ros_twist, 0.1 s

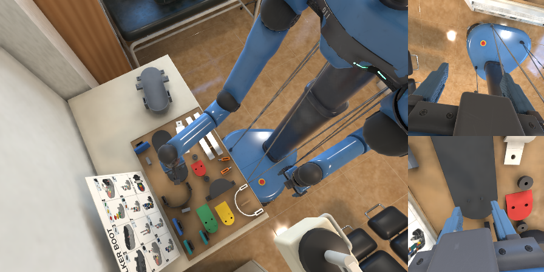R 556 -97 74, 0 0 -100, -100 4 0, 52. L 166 216 105, 0 0 -100, 0 -100 0, 94. Base. Camera 546 169 1121, -16 -30 -94, -87 50 -1

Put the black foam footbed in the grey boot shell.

right_twist: {linear: {x: 0.006, y: 0.007, z: -0.111}, angular: {x: 0.00, y: 0.00, z: 0.00}}
right_gripper: {position: 0.052}
left_twist: {linear: {x: 0.000, y: 0.000, z: 0.000}, angular: {x: 0.00, y: 0.00, z: 0.00}}
left_gripper: {position: 0.094}
cmd_vel: {linear: {x: 0.000, y: 0.000}, angular: {z: 0.00}}
